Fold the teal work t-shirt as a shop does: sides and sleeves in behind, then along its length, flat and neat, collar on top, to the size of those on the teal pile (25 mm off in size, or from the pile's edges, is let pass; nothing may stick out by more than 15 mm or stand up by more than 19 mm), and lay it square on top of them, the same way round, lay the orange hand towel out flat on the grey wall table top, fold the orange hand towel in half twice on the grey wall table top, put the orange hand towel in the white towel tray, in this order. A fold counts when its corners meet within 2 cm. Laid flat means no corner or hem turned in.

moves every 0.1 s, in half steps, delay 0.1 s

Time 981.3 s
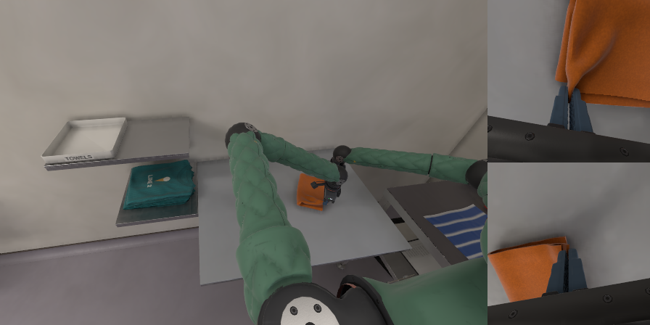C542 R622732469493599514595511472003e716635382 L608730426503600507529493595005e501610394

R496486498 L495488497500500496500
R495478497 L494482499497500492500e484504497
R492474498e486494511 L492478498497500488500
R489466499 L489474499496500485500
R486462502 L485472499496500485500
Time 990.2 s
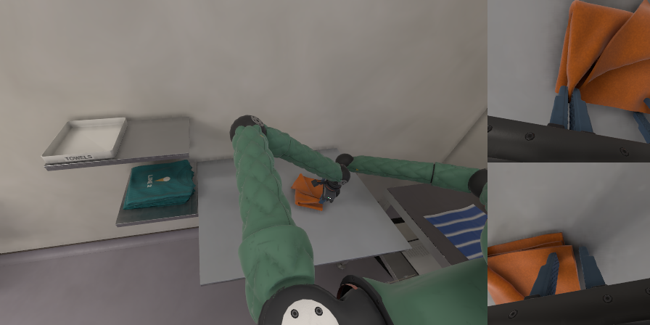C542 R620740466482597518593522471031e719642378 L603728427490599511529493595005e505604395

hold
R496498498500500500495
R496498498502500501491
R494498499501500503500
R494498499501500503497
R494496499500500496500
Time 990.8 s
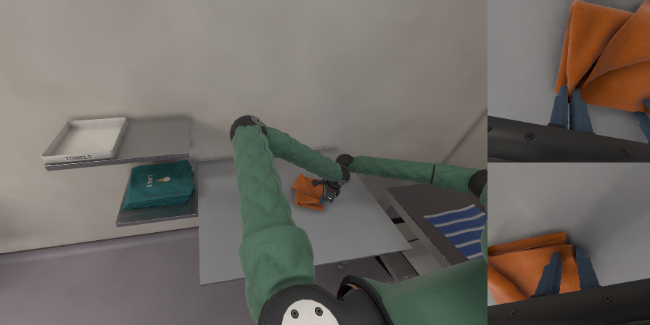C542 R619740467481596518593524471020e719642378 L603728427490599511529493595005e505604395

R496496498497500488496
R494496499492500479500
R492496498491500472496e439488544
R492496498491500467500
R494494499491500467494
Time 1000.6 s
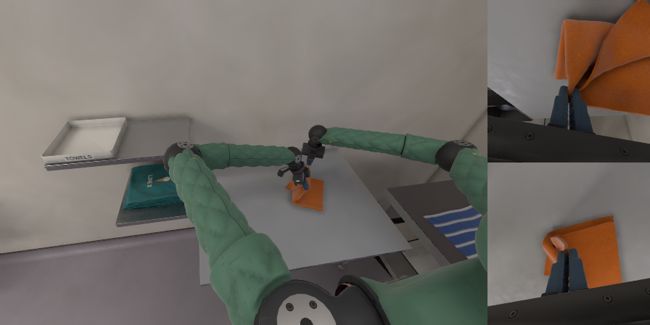C542 R593709476503599512596500470004e693627397 L583711434547588492527494596005e454617377

hold
hold
R502498496 L504500495501500503500
R504502495 L510502494502500505500
R510506494501500503500 L515504492504500511500e536490522
R512510493500500504500 L519506492505500513500e543486525
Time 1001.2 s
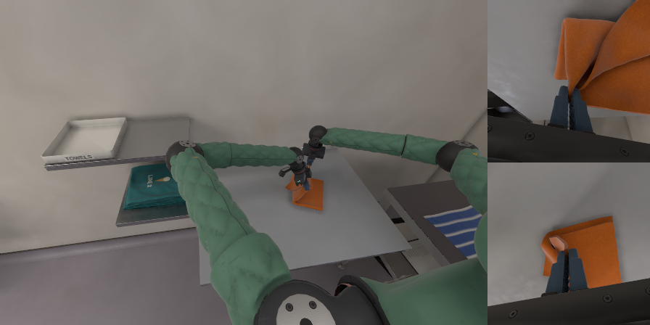C542 R594709476503599512596501470004e694627396 L585712434544590493527494596005e457615379

R517514492502500505500 L527508490505500518500e556482531
R517518492503500508500 L529512490506500520500
R521520492503500508500 L529516490508500521500
R521518492503500508500 L527516489508500521500
R518520491503500508500 L526518488508500521500
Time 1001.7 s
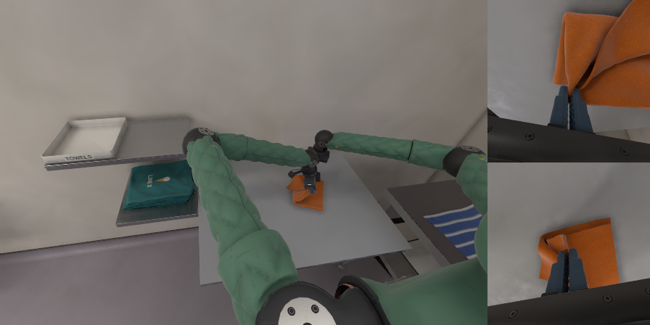C542 R599715475496599514595508470004e701631393 L592716432527596498528494596005e471608386

R520524490504500511500 L526520488508500521500
R520524490503500512500 L525522490507500523500
R521522492504500511500e516520485 L522522491507500523500
R521526492504500511500e513520486 L520524490508500521500
R520526490503500512500 L520524490508500521500
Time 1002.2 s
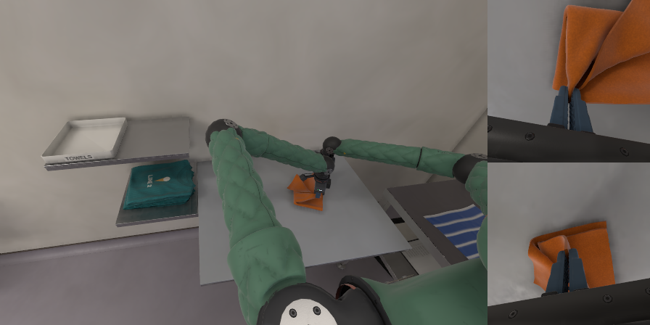C542 R605722473487598517594518471004e709635387 L599722429508600504530493595005e489604392

R522526491505500513500 L518526491508500521500e578508517
R520524490505500513500e506522492 L518524491508500521500e579506515
R522526491505500513500e516526481 L513524491508500521500
R519522493505500513500 L512520493508500521500
R518528491505500513500 L508520493507500519500
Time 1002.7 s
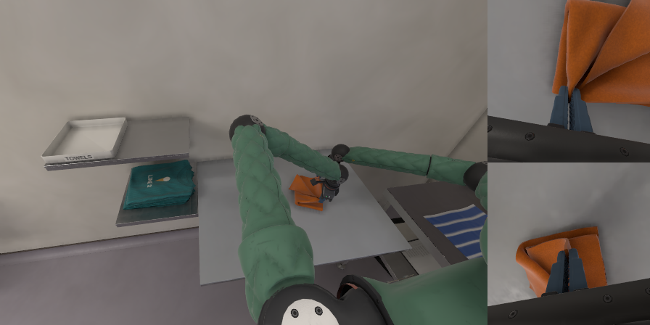C542 R611730471475595520591530472004e717640380 L603730428489599511531493595005e507604396

R511516496505500513500 L506512496506500516500
R507514494503500508500 L501508498504500511500
R504508495502500505500 L501506498503500508500
hold
hold
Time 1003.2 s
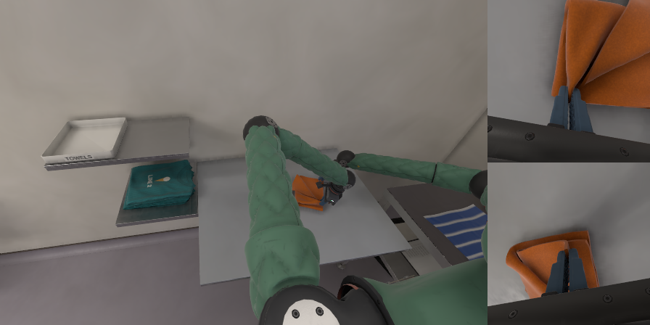C542 R614734470469592523589537472004e720643377 L605733427479597514531493595005e515605396

L497496496
hold
R499498497
hold
hold
hold
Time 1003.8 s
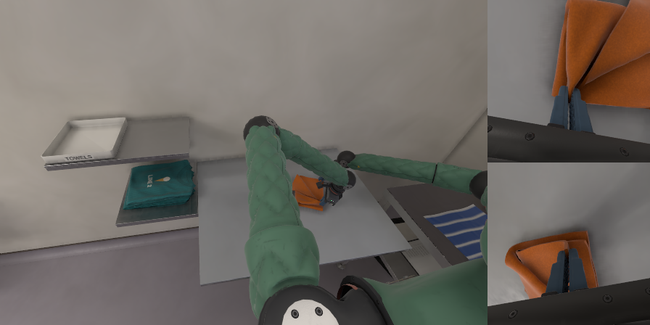C542 R614734470468592523589537472004e720643377 L604733427479597514531493595005e515604396

L497498496
hold
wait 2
R499500497499500497500 L499498497505502498500
R502504496497500492500 L499500497509504495500
R502506496496500485500 L500502496514504493500
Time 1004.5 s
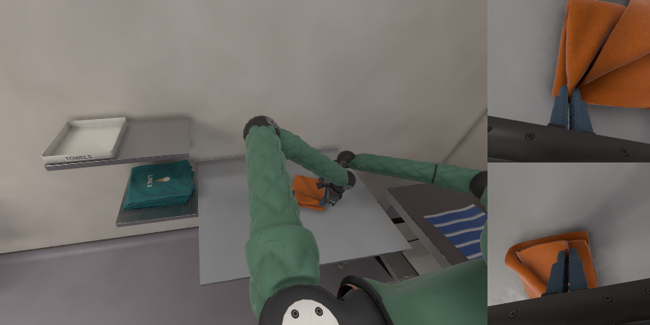C542 R614734470470593522589536472004e719643378 L604733427480597516532491594005e515604396

R502508496494500480500 L500504496518504491500
R502508496495500478500 L500504496520506490500e487524498
R502508496494500480500 L500504496520506490500e475540497
R504508495495500482500 L500504496517504492500
R503506495495500487500 L500504496512502494500
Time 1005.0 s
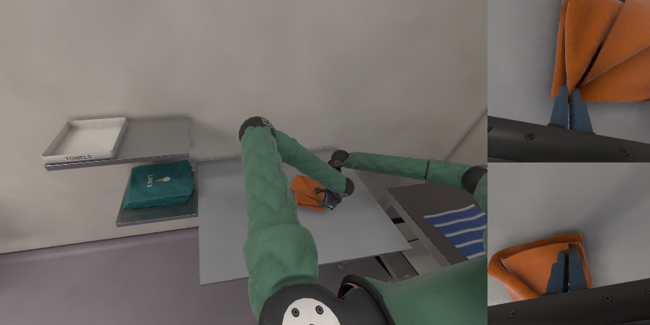C542 R615737470486597517594519471004e713641382 L605735427489594531534474590005e510608396

hold
L500498496503500499500
hold
R499498497501500498500
hold
